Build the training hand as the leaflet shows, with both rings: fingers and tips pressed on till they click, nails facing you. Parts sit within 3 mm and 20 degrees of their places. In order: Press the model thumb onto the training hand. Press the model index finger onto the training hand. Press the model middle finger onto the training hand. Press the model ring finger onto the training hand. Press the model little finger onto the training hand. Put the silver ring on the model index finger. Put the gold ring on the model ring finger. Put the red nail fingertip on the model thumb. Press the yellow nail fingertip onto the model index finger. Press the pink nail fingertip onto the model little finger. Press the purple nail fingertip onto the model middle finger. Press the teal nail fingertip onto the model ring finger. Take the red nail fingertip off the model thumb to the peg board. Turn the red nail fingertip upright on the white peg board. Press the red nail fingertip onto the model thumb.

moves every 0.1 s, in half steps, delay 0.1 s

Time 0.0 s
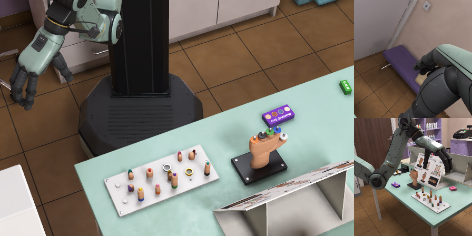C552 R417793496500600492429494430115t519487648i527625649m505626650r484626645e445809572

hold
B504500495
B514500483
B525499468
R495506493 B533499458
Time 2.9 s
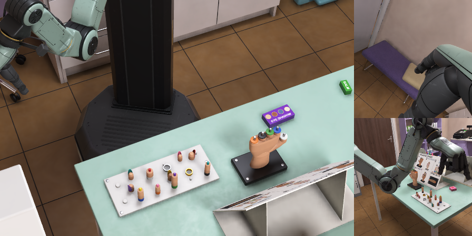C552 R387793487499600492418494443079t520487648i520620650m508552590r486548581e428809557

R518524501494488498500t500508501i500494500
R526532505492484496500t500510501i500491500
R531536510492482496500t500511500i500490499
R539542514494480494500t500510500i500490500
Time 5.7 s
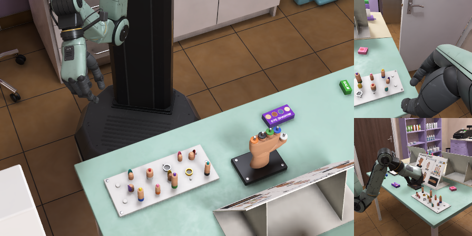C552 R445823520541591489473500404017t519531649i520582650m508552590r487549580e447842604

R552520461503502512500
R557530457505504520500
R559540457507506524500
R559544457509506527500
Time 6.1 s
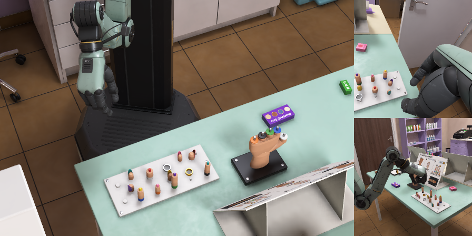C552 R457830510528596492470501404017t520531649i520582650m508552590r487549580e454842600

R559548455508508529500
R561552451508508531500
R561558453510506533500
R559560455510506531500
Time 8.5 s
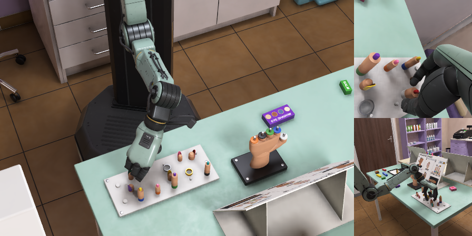C552 R476878488484598508460501408017t520531649i520582650m508552590r487549580e469839594

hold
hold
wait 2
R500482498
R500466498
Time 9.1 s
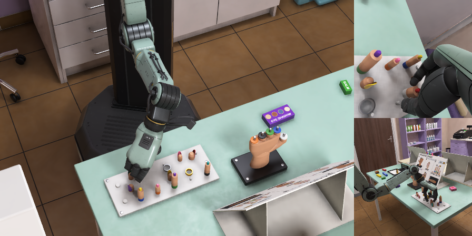C552 R476878488484598507460501408017t520531649i520582650m508552590r487549580e469839594

R500456496
R500454496
R498458496
R496466496
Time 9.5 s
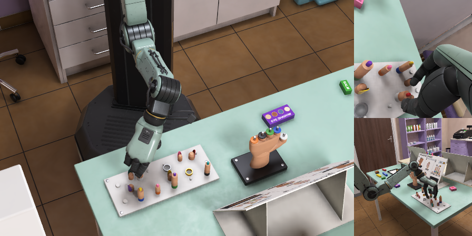C552 R476869488484599507460500408017t520531649i520582650m508552590r487549580e470838592

R498482496
hold
R500500500
hold
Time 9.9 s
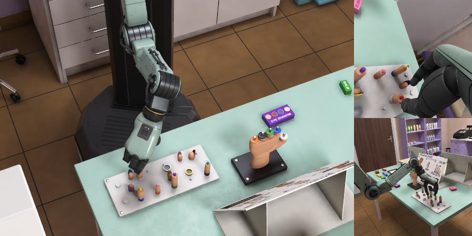C552 R476865487484598507460501408017t520531649i520582650m508552590r487549580e470837590

R500502500
R498516502
R496530504
R494536504
R494536504
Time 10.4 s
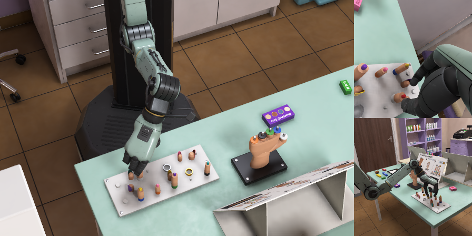C552 R475868487484598508460501408017t520531649i520582650m508552590r487549580e470838591

R494534504
R494530502
R496524502
R498518502
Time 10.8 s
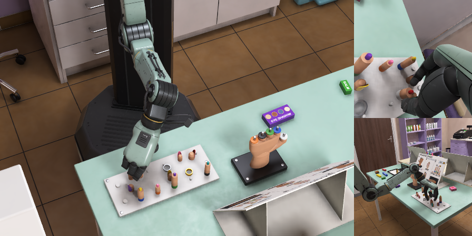C552 R474876488484598508460501408017t520531649i520582650m508552590r487549580e468839593

hold
R498502500
hold
R500500500
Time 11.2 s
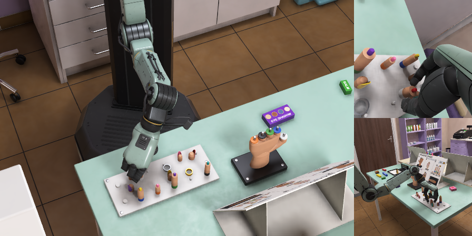C552 R474878488484598507460501408017t520531649i520582650m508552590r487549580e468839594

Rt500502500i500499500
Rt500506500i501496500
hold
Rt500505500i500496500
Rt500504500i500496500
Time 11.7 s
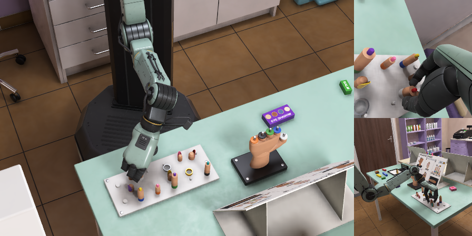C552 R474878488484598507460501408009t520537649i521577650m508552590r487549580e468839594

Rt500504500i500496500
Rt500504500i501496500
Rt500502499i500498499
Rt501506498i501494498m500500498r500500498
Rt501511497i501489497m500499496r500500496
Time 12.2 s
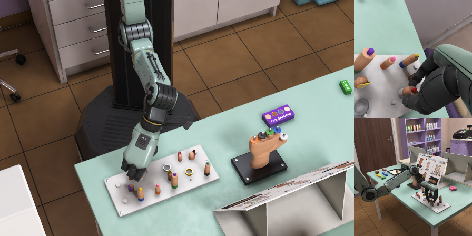C552 R474878488484598507460501408006t520538649i521575650m508552590r487549580e468839594

Rt501512497i502489497
R500496500i502489497m500500496r500500496
R500490500t501512497i502488497m500500496r500500497
R500486500m500500496r500500497
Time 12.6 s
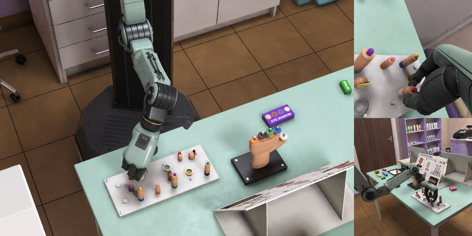C552 R474878488484598507460501408004t519540648i522574650m508552585r487549575e468839594

R500482500m500500496r500500497
R500474500
R500468500t503512496m500500496r500501497
R500468500
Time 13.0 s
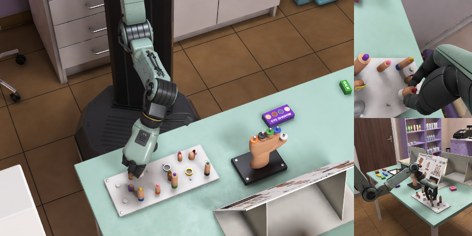C552 R474872488484599507460500408004t519540649i522574650m508552580r487549571e468839593

R500474500m500501497r500501497
R500486500
Rm500501498r500501498
hold
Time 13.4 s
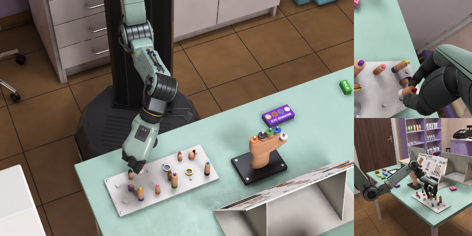C552 R474868488484598507460500408005t519540648i522574650m508553577r487551568e469838592

hold
R508486502
R518472503
R528464504
R540464506500498500500
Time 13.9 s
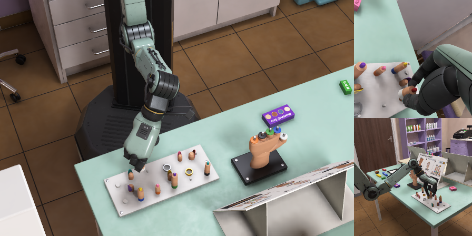C552 R476865488484599507460500408005t519540648i522574650m508553576r487551568e470838591

R551462511500496500500
R559462513500492500500
R569460514500488500500
R577456514502484500500
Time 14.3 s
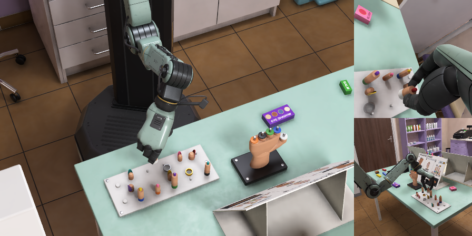C552 R488856491484599506465500406005t519540648i522574650m508553576r487551568e476836589

R585454515502480500500
R589454517500478500500
R591456519500478500500
R591458517502478498500
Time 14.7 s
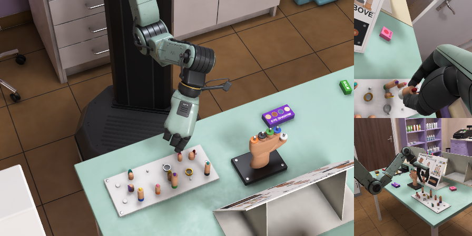C552 R508845495482598503480499402005t519540648i522574650m508553576r487551568e484833586

R593460517502478498500
R593460517500478500500t504512497i501489496m500501500r499501499
R593462519500478500500
R595462519500478498500
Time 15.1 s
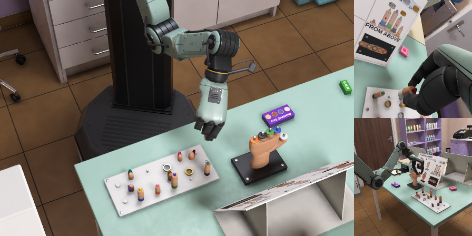C552 R529836499482598500497500400005t520539648i521574650m508554576r486551567e494828584

R595464519500476498500
R593466519502478498500
R589468517502480498500
R583472515500480498500
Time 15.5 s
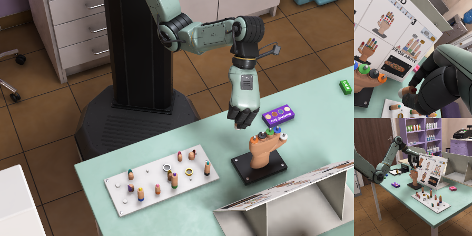C552 R548829502482598498512500401005t521539648i521574650m508554576r486552567e502824583

R577476516500482498500
R573478516500486498500
R567482514498490500500t501512497
R559488511498492500500
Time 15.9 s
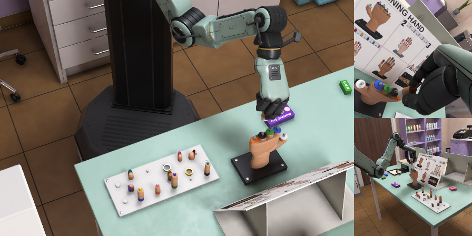C552 R567823506483598496526501403005t521539648i521574650m508554576r486552567e514816582

R556492509500496498500
R550496509
R538506508
R526514505
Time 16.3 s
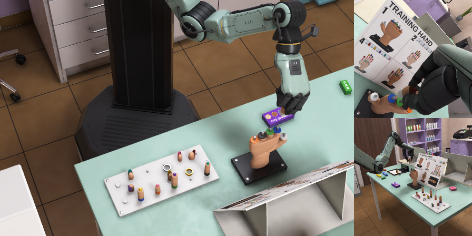C552 R579822508483598495528501404005t521539649i521574650m508554576r486552567e519812582

R514510503
R504502502
hold
hold
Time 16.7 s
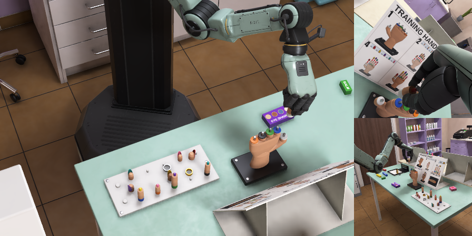C552 R582824509483598495528500404005t521539649i521574650m508554576r486552567e520811583

R498506498t500512496
R498516498
R500530500
R500540500
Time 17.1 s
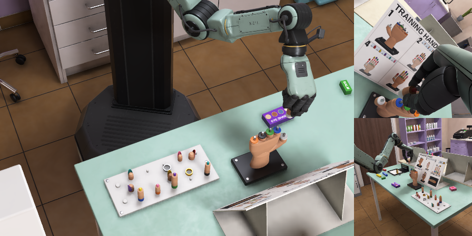C552 R582826509483598495528500404005t520540648i521574650m508554576r486552567e519812583

R498546500
R498548498
R500544498
R500538500
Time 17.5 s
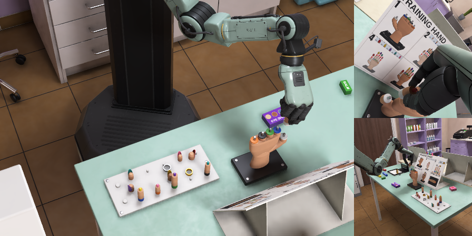C552 R582837508483598495528500404005t520540648i521574650m508554576r486552567e516816586

R498536502
R500530500
R500522500
R498518500
